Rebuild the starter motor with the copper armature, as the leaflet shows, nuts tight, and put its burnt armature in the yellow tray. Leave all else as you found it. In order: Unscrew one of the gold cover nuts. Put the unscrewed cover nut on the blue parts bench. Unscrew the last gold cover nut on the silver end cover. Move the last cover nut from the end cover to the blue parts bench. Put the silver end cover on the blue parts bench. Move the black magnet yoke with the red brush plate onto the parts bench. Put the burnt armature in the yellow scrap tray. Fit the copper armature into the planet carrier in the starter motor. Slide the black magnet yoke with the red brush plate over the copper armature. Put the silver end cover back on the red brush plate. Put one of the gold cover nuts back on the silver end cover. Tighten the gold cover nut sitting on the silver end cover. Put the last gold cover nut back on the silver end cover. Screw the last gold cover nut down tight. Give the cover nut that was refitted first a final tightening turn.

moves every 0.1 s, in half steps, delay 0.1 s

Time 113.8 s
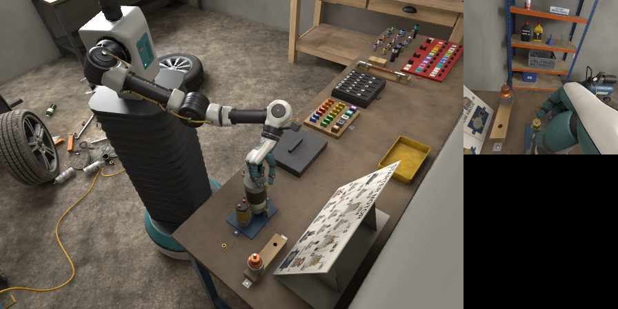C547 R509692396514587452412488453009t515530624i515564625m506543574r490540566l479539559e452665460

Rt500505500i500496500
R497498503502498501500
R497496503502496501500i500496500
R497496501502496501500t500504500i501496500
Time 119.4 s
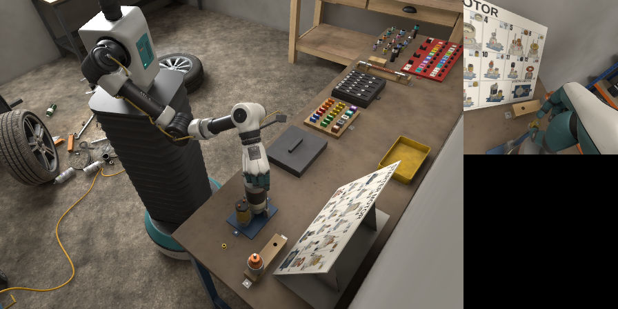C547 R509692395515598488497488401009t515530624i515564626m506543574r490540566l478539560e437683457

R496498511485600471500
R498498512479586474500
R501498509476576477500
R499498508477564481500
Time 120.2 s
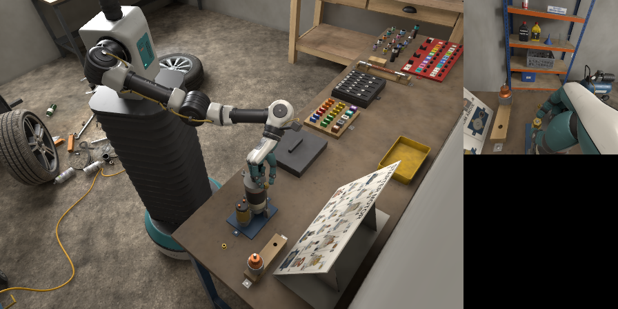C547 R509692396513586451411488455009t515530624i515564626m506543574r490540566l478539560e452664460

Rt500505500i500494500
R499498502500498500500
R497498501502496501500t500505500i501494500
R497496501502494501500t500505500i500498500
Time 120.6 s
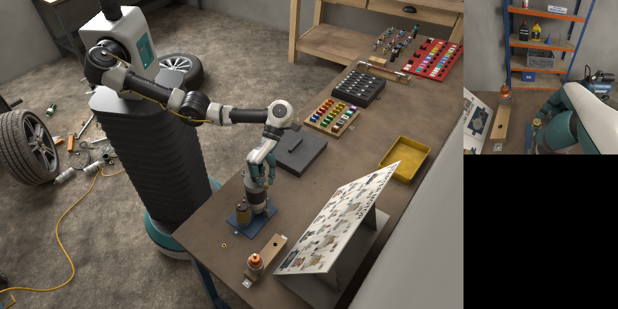C547 R509692396514587452412488454003t515534624i516560626m506543574r490540566l478539560e452665460

R497496501503492503500t500503499i501495498
R497496501506484506500t501509497i502489496m500500498r500500497l501500498
R497496497515456512500t501514495i503484494m501500497
R496494494523430519500r500500497l501500497
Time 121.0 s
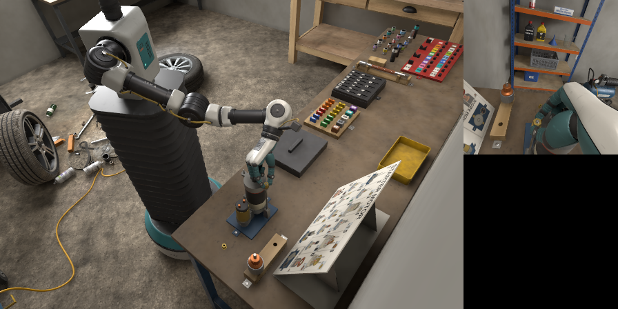C547 R509692396515588455416488448001t515534625i516558626m506543574r490540566l479539559e451667460

R496492494522414527500m500500497r500500497
R499494496517406529500i502486495m500500497r500500497l500500498
R501494496510398531500t501514495m500500497r500500497l500500498
R501494498503392528500
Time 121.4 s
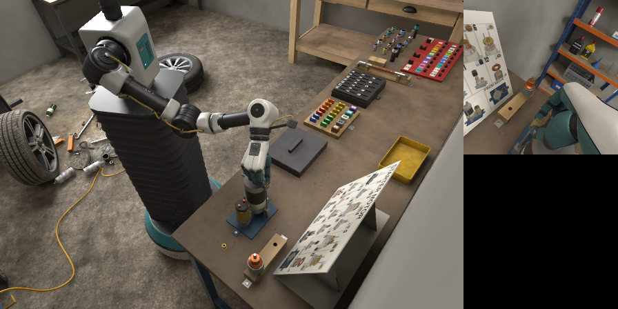C547 R509692396517597483471488405001t515534624i516557625m506544569r490540561l479540556e440681458

R500496500498388525500i502487495m500500497r500500497l500501498
R500496500493386519500
R499496502493388514500m500500497r500501497l500501498
R497496501493394508500
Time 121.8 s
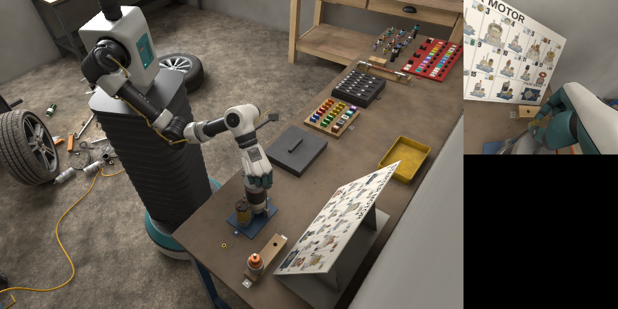C547 R509692395510599492543488410001t516534624i516557625m507544567r490540559l479540554e431687452

R497496501495400502500m500501497l500501498
R497496501496400501500r499501499
R497496501495400502500
R497496501493398502500
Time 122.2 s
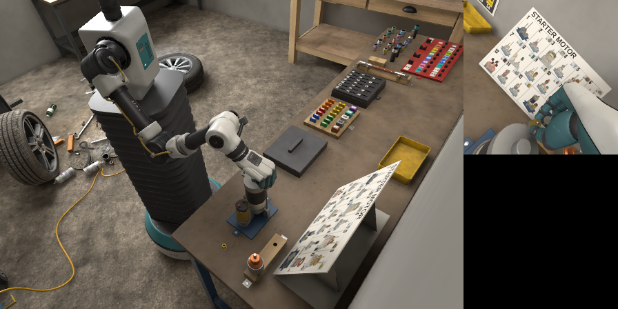C547 R509692395512599495593487465001t516535624i516557625m507544563r490541557l478542552e419687436

R497496503489396501500r500502499
R497496503485398495500
R495496502482398490500
R493496502482398485500
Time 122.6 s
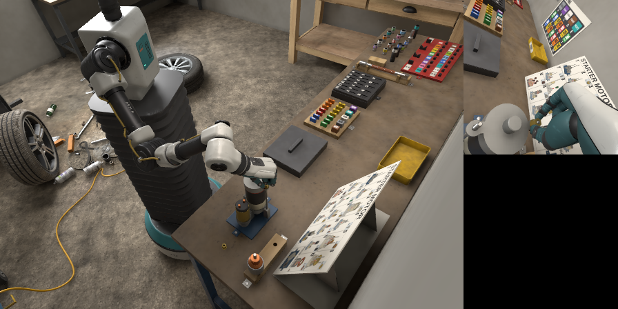C547 R510692395515599495591488539001t516535624i516558625m507545563r490543556l478542551e418678422

R493496502482398479500
R492496499484402473500
R492496499489418471500
R492496499493436472500
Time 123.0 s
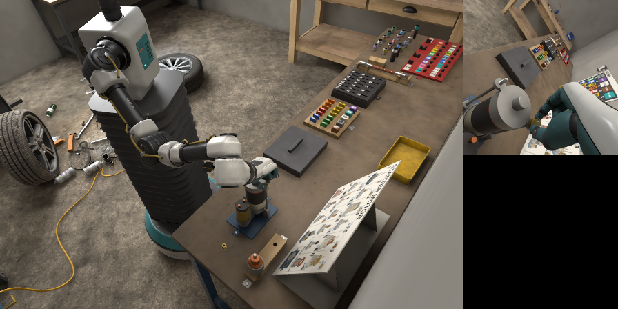C547 R509692395535594501532487594001t516535624i516558626m507545563r490543556l478542551e427664418

R494498498496444475500
R494498498497450478500
R496496501498468487500
R497496503498488495500
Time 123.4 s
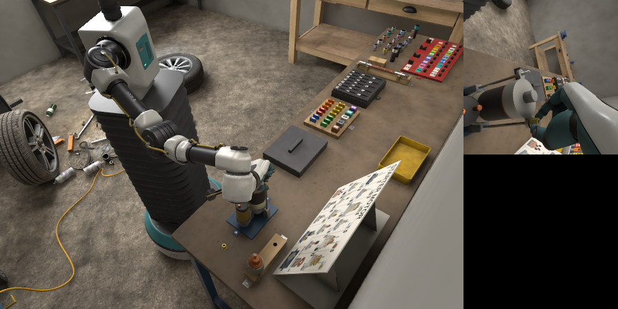C547 R509692395547587514495487599001t516536624i516559626m507545563r490543556l478542551e433655418

hold
hold
R497494503499514508500t500509497i502488496
R498494506499532516500t500503499i500496499
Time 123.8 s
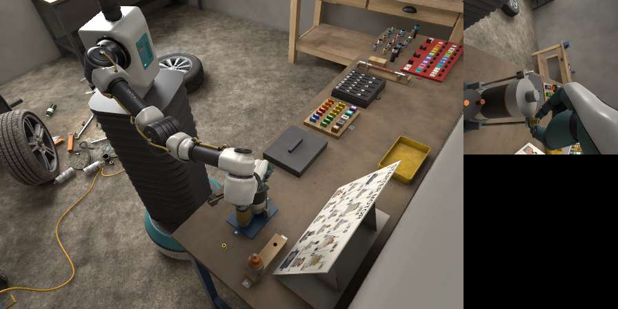C547 R509692395548586516491487599001t516536624i516559626m507545563r490543556l478542551e434655418

R500494506502554524500t500499500i500501500
R502494507507570530500t500497500i499503500
R502494507510582531500t501496500i500504500
R504496506515592529500
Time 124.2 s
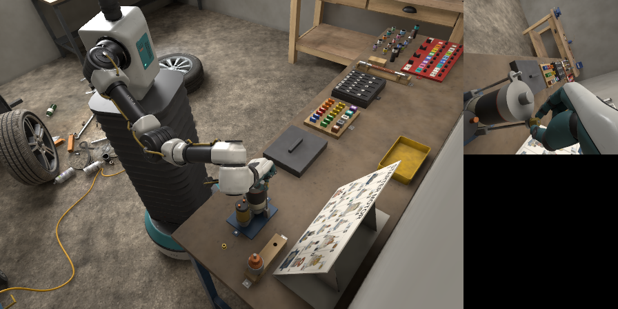C547 R509692395536593502527487595004t516534624i516561626m507545563r490543556l478542551e428664418

R504496506519598524500t500499500
R502496505521602518500t499500500i499501499m500499503r500499502l500499501
R501496504521602512500t499499500m500500506r500498506l500499503
R501498504519604507500i499500500m500499507r500499504l500499503
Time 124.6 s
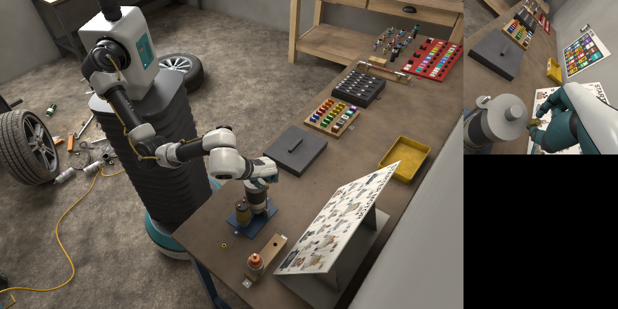C547 R509692395517598496584488553007t516531624i516564626m507544564r490543556l478541551e419675421

R501496503514606503500m500500504r500497504l501499505
R501496504511604499500m500500502r500498504l500500503
R499496504507600498500m500500502l500500503
R499498504504600499500
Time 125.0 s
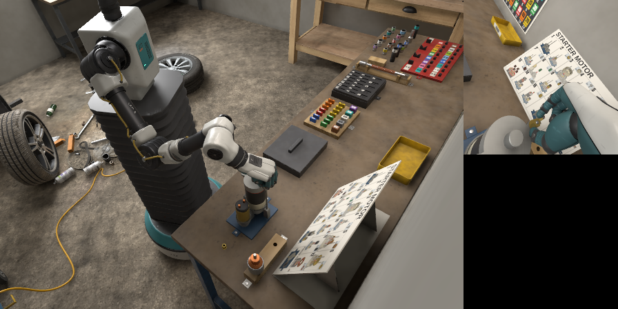C547 R509692395512599497597488479008t516530624i515564626m507544570r490540562l478540556e418685432

R499498504503602499500t499499501m499500502r500500502
R498498506503606497500m499500502l501500501
R498500506507610492500m500500502
R498498506507612486500m500500502r500501501
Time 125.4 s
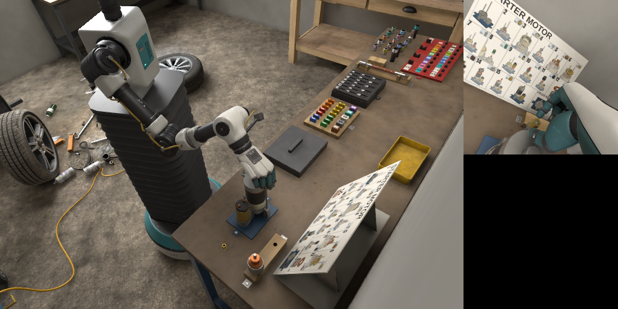C547 R509692395511599492557488419009t515529625i515564626m506543572r490539565l478540558e428688450

R496498505503612480500l500499501
R495498507498612476500
R497500509491606471500
R499500510485598471500
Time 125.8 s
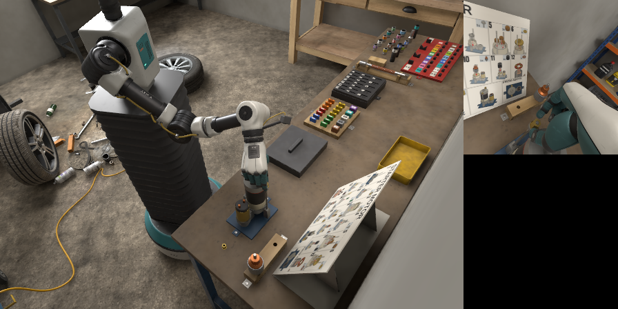C547 R509692395516597484477488403009t515529625i515564626m506543574r490540566l479539559e440680458

R499500510479588474500
R499498510476580477500
R499498510477564481500
R498496506487534489500
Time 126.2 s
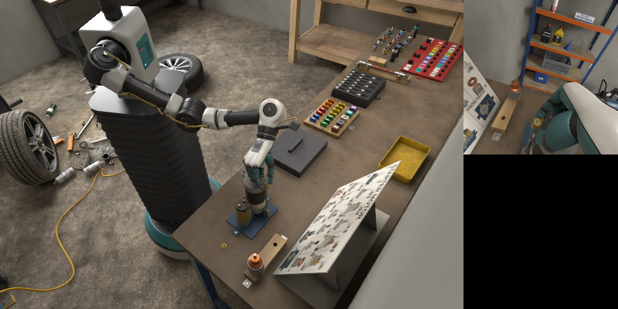C547 R509692396516590459421487440009t515529625i515564626m506543574r490540566l478539559e449669460

hold
R497496501500502500500
R497496501500500500500
hold
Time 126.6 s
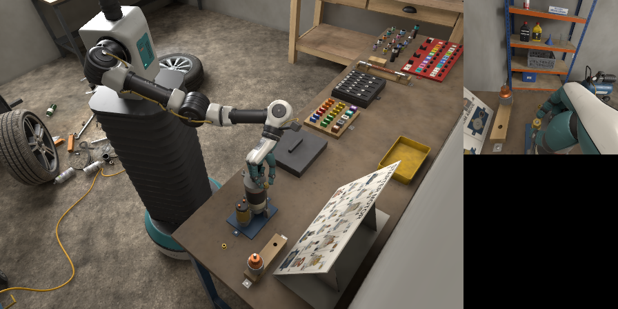C547 R509692396513586451412488454009t515529625i515564626m506543574r490540566l478539559e452665460

R499496504
Rt500507500i501494500
hold
R499496502502498501500t500507500i501493500
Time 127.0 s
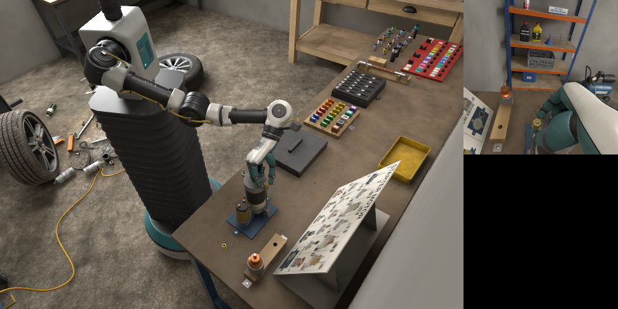C547 R509692396513586451412488454007t515531625i515563626m506543574r490540566l478539559e452665460

R499496502502496501500t500501499i500494500
R497496501502494501500t501507498i501494498
R497498501504490501500t501512496i502489495m500500497r500500497l501500498
R497496501508476507500t502517494i503485493
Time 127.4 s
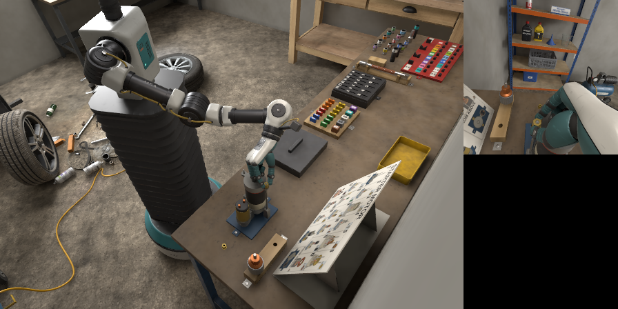C547 R509692396514587453413488452002t515533625i516558627m506543574r490540566l478539559e451666460

R498494499516448516500m500500497r500500497l501500497
R498492495524426523500t501515495m500500497r500500497
R498492495522412527500m500500497r500500497l500500498
R499494496515404529500m500500497r500500497l500500498
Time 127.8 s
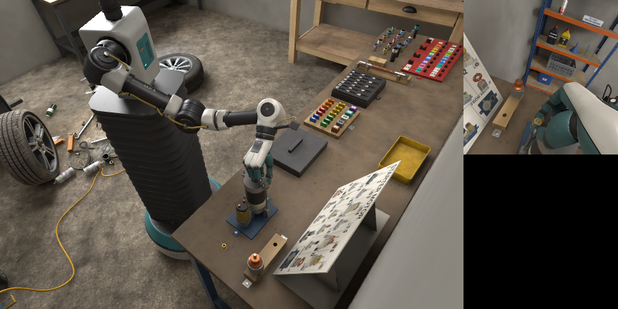C547 R509692396518593470436488424000t515536624i517558626m506544570r490540562l479539556e446674460

R501494498507396530500
R501494498500390530500m500500497r500501497l500501498
R500494500496388524500
R500496500493386519500m500500497r500501498l500501498
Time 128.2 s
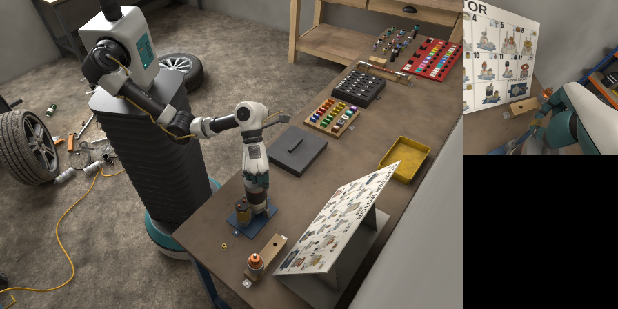C547 R509692396512599489508488401001t515535624i517558625m506544567r490540559l479540554e436683456

R500496500494390513500
R497496501494396504500m500501498r499501498l500501498
R497496501496400501500
R499496502495400502500
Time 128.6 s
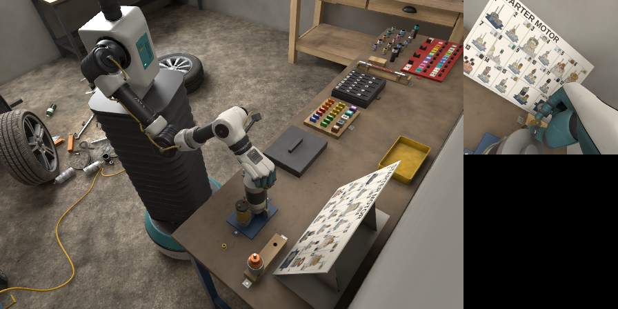C547 R509692395511599493583487445001t515535625i517558625m506544564r490542557l478541551e421688439

R499496502495398502500m500501499r500502499
R499496502491396501500
R497496501488394498500
R497496503485396495500
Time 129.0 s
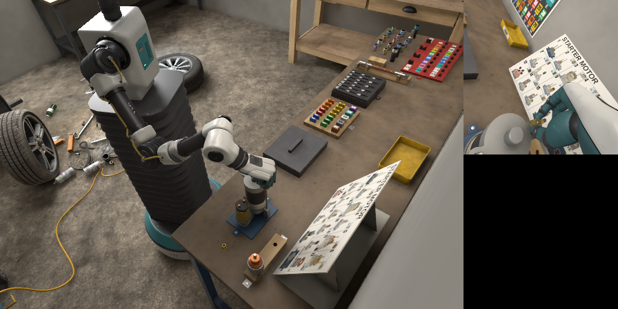C547 R509692395513599496598488517002t515535625i517558625m506545563r490543555l478541551e417679424

R497496503482396490500
R495496502481398483500
R493496502481400474500
R491496501485408471500
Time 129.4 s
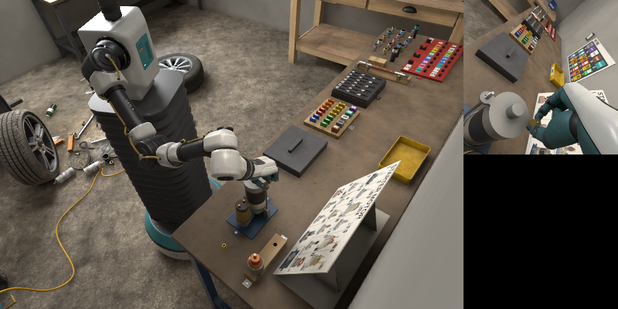C547 R509692396523597496566488574002t516535625i517558625m506546563r490543555l478541551e422671420

R494496500490424473500
R494498500496436475500
R494498498498442476500
R494498500498454480500
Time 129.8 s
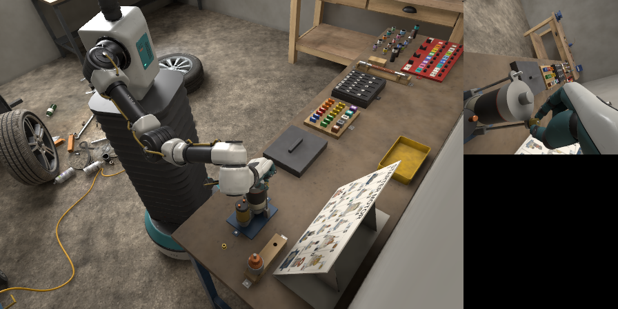C547 R509692395542590507512487598002t516535625i517558625m506546563r490543555l478541551e430661418

R495496502499476489500
hold
hold
R498496506499514510500t500512496i501488496
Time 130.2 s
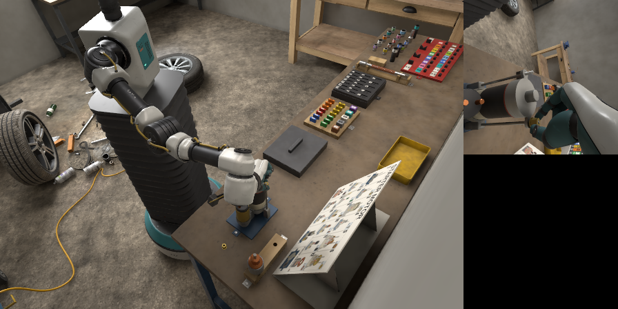C547 R509692395549586516489487599001t516536624i517558625m506546563r490543555l478541551e435653418

R500494506499532516500t500504499i500495499
R500494506502554524500t500499500i500501500
R502494507507572530500t500497500i500503500
R504494508512584532500t500495500i500504500
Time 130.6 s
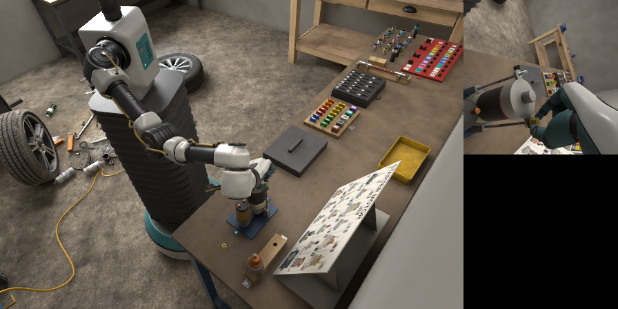C547 R509692395542591506512487598003t516535625i516560626m506546563r490543555l478541551e430661418

R504496508517592531500
R502496505519598526500
R501496503521602518500m500500502r500499502l500499502
R501496503521602512500i499500500m500498507r500498506l501498505
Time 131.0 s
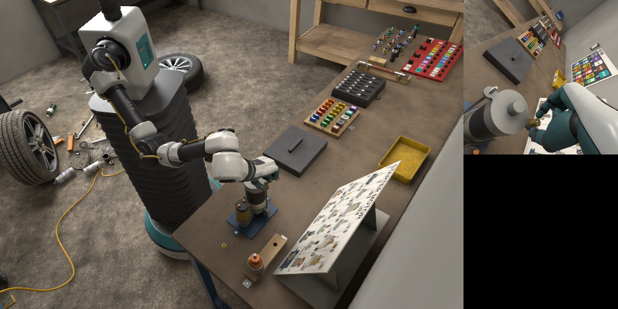C547 R510692395521598496572488568009t516530625i516563626m506546563r490543555l478541551e421672420

R501498504519604507500t499500500m500499504r500498504l500499504
R501498504514608503500m500499506r500497504
R501498504509606499500m500501504r500498504l500500502
R499496504504602499500
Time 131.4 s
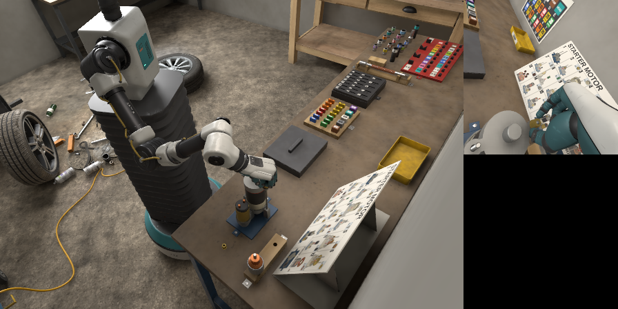C547 R509692395512599497599488497009t515530625i515564626m506544568r490541561l478540555e417683428

R499498504504598499500m500500502
R499498504505602498500m500500502r500500502l500500502
R499498504506608496500
R498498506505610491500m500500502r500501501
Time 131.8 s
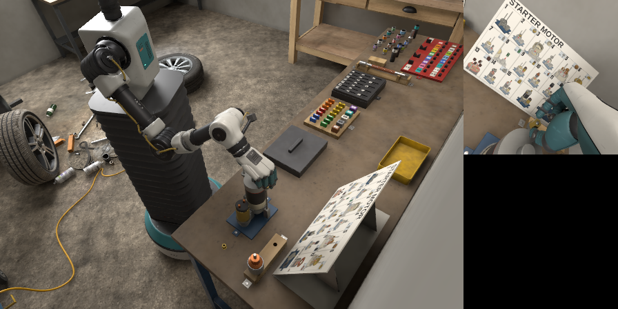C547 R509692395511599493563488424009t515530625i515563626m506544573r490539565l478540558e429687450

R497498508505612487500m500499501r500501501l501500501
R495500507503614480500
R495498507498612474500
R497498509491606471500l500499501
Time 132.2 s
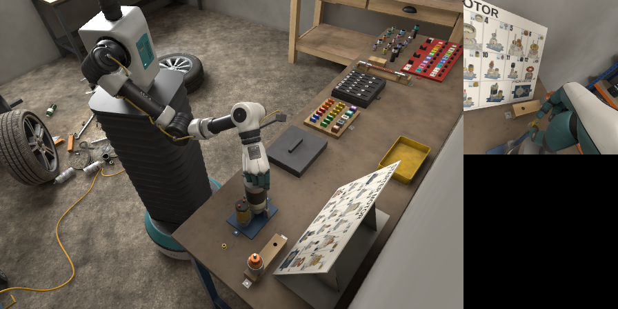C547 R509692396514598487497488401009t515530625i515563626m507544574r490540566l479540559e437683457

R499498510485600471500
R499500510478588473500
R499498510474578476500
R499498510477566481500
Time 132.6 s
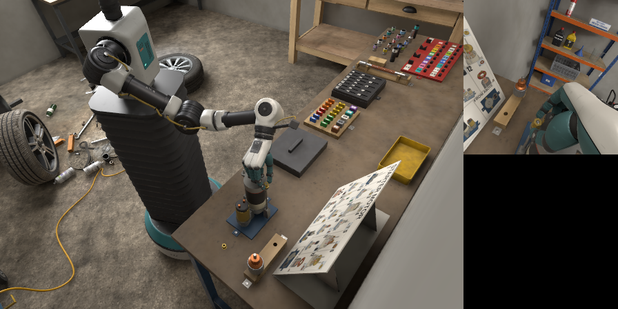C547 R509692396518592465430487430008t515530625i515563626m507543574r490540566l478539560e447672460

R498496506487538489500
hold
hold
hold
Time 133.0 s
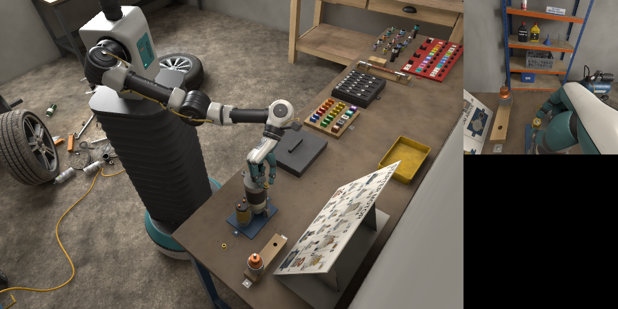C547 R509692396513586450411488456008t515530625i515563626m507543574r490540566l478539560e452664460

R499496502500498500500t500506500i501493500
hold
R499496502502496501500t500506500i501493500
R497496501502494501500t500503499i500495499
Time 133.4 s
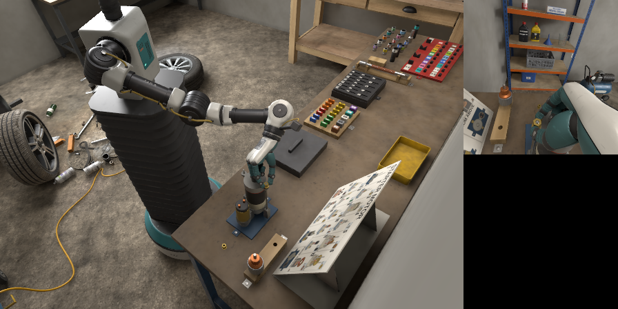C547 R509692396513586451411488455003t515533625i516559626m507543574r490540566l478539560e452664460

R497496501504492501500t501508497i501490496m500500499r500500499l500501499
R497496501507484505500t501513495i502485494m500500497r500500497l501500497
R498494499515458512500t501515495i503484494l501501497
R497494497523432520500m500500497r500500497
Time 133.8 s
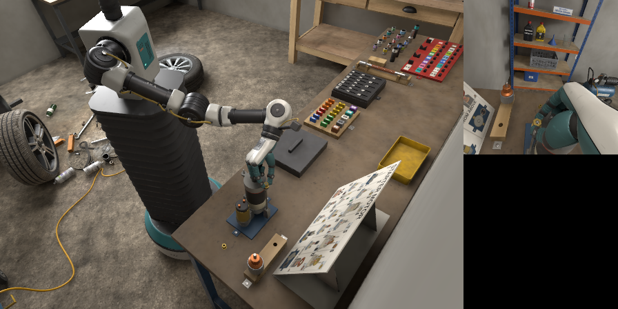C547 R509692396515588455415488449001t515534624i516558626m507544573r490540565l479539559e451667460

R498494495523414525500m500500497r500500497l501500498
R499494496517404529500m500500497r500500497l500500498
R501494498510398531500m500500497r500500497l500500498
R501494498504394531500
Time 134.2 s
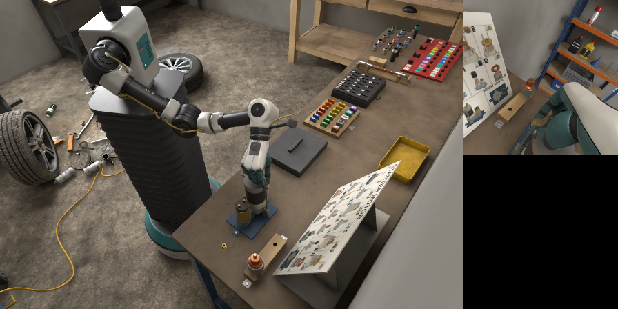C547 R509692396518596480460488409001t515535624i516557626m507544569r490540561l479540555e442678459

R500496500499388527500m500500497r500501497l500501498
R500496500495386521500
R499496502493388514500i502485494m500500497l500501498
R497496501493396508500r499501498l500501498
